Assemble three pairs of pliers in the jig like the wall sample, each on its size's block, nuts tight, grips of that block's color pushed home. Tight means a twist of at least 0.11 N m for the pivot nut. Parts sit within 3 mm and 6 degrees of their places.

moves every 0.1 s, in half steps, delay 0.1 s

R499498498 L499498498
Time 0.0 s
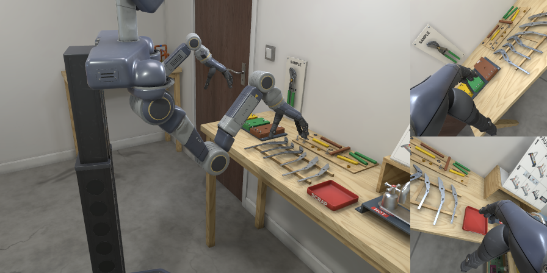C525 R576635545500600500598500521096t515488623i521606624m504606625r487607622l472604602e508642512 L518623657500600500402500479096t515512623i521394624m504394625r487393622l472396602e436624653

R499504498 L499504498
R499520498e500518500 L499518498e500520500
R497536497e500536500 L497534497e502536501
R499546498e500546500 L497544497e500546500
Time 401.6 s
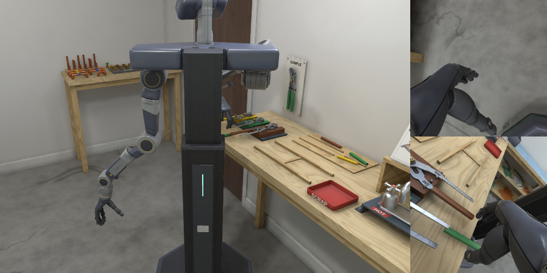C525 R527675670500600500549500413064t515509624i524587625m506589625r490541566l479539559e574587679 L386783619547588490586452483096t515512623i521394624m504394625r487393622l472396602e441673610

Rt500514500i500488500m500488500
Rt500511500i500488500m500488500
Rt500509500i500488500m500488500
Rt500508500i500492500m500488500
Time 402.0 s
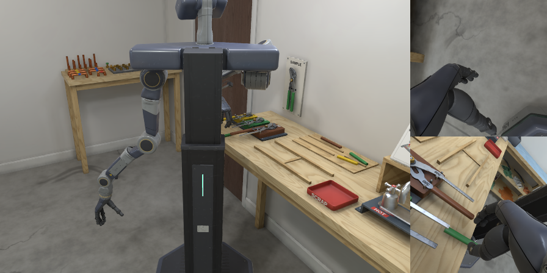C525 R527675670500600500549500413032t515524624i524569626m506572625r490541566l479539559e574587679 L386783619547588490586452483096t515512623i521394624m504394625r487393622l472396602e441673610

R502500499t500502500i500494500m500495500
Rt500503500m500495500
Rm500499500
Rt500506499i499497499m500497499r500500498l500500499
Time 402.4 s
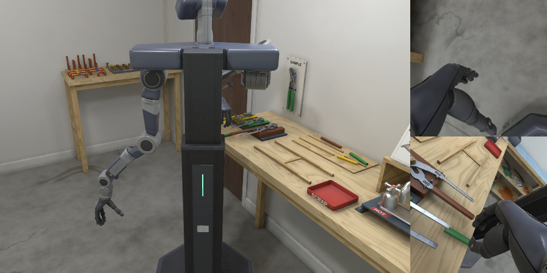C525 R527675670500600500549500413024t515527624i524565626m506567625r490541566l479539559e574587679 L386783619547588490586452483096t515512623i521394624m504394625r487393622l472396602e441673610

Rt500501500i500499500m500499500r499500500l500500501
R502508499l500500501e498502501
R503528497i500501500r500500501l500500501e493514504
R501548496t500498500i500502500m500501500e486524507
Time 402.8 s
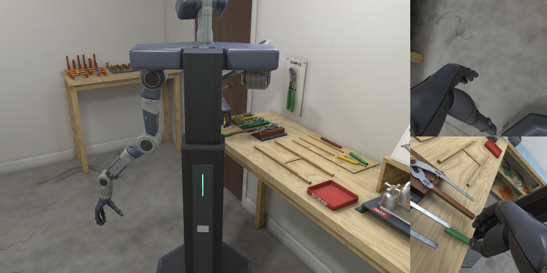C525 R527678670500600500549500413021t515529624i524564625m506566625r490540566l479539560e574588679 L387783619547588490586452483096t515512623i521394624m504394625r487393622l472396602e441673610

R501558498
R501554498
R501546498
R501532498
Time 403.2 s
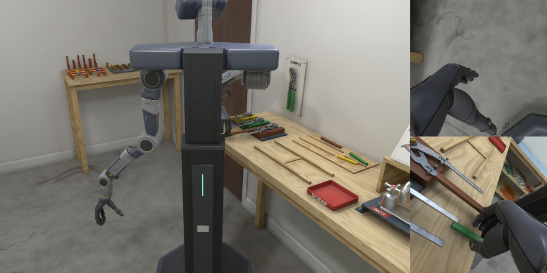C525 R527690670500600500549500413024t515527624i524566625m506566625r490540566l479539560e571596681 L386783619547588490586452483096t515512623i521394624m504394625r487393622l472396602e441673610

hold
R502504499
Rt500505500i500495500m500495500
hold
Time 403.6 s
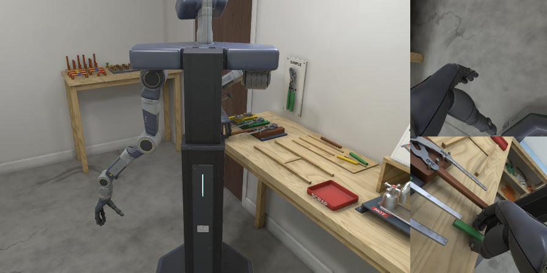C525 R527691670500600500549500413024t515527624i524566625m506566625r490540566l479539560e571597681 L386783619547588490586452483096t515512623i521394624m504394625r487393622l472396602e441673610

Ri500495500
Rt500505500i500494500m500495500
R502504501i500493500m500495500
Rt500504500i500493499m500495500
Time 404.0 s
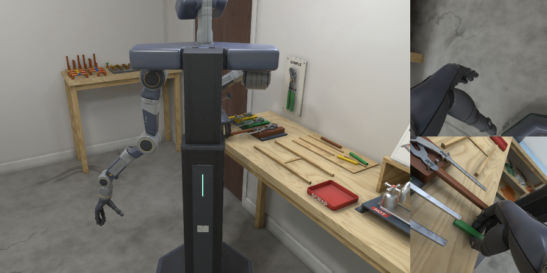C525 R527691669500600499549499413014t515532625i524562626m506560626r490540566l479539560e571597681 L386783619547588490586452483096t515512623i521394624m504394625r487393622l472396602e441673610

Rt500499500i500491499m500501500
Rt500503499i499496499m500498499
Rt501508498i499495498m500496498r500500498l500500498
Rt501514496i498494497m500494497r500500497
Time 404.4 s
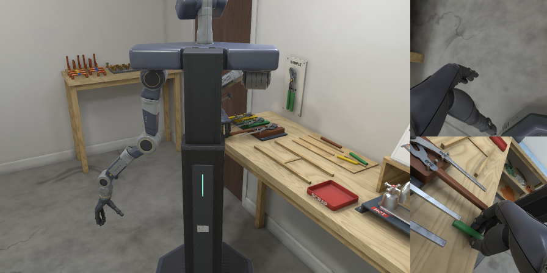C525 R527691669500600499549499413013t515531625i524560626m506559625r490540566l479539560e571597681 L386783619547588490586452483096t515512623i521394624m504394625r487393622l472396602e441673610

Rt501514496i498492497l501500497
Rm500494498r500500497l501501497
Rr500500497
Rr500500497l501500498
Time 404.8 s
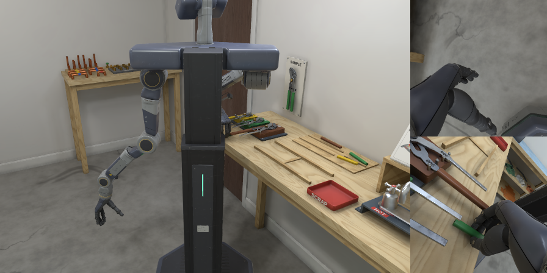C525 R527691669500600500549500413012t515533624i524559626m507559625r490540562l479540556e571597681 L386783619547588490586452483096t515512623i521394624m504394625r487393622l472396602e441673610

Rt502512496i499493498r500500497l500500498
hold
Rm499494497r500500497l500500498
R498498499
R492484498500502500500r500501498l500501498e494484500
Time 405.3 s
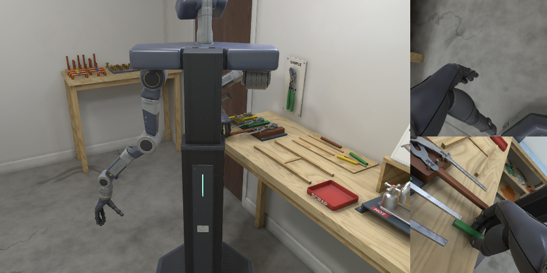C525 R527691669500600500549500413012t515532624i524559626m506559625r491540558l479540553e571597681 L386783619547588490586452483096t515512623i521394624m504394625r487393622l472396602e441673610

R486468498
R482458504502502501500
R482460512r499501499l500501499
R484470523500502500500
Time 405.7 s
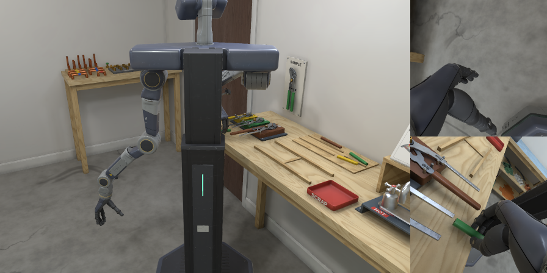C525 R523682672500600500548500412012t515532624i524559626m506559625r490542557l478541552e569592681 L387783619547588490586452483096t515512623i521394624m504394625r487393622l472396602e441673610

R483480533500504500500e485494502
R483488535r500501499e481498503
R488494528e481502503
R494500513
